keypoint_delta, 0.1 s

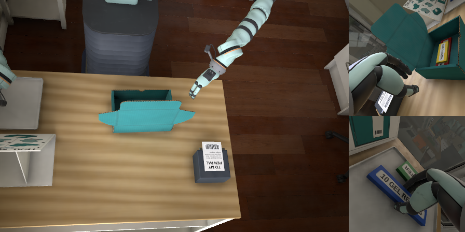R -473 1205 555, 0 100 0, -100 0 -8, 31, tips 13 18 104, 18 61 105, 3 62 105. L 290 1069 607, -16 97 -20, 59 26 76, 25, tips 12 -20 105, 18 -58 105, 3 -58 105. Base. Camera 1221, 18 89 42, 98 -19 0

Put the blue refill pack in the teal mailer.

R503480500484499499515499501t501519495i499487497m500492498 L500500500t500500499i500500500 B500500500
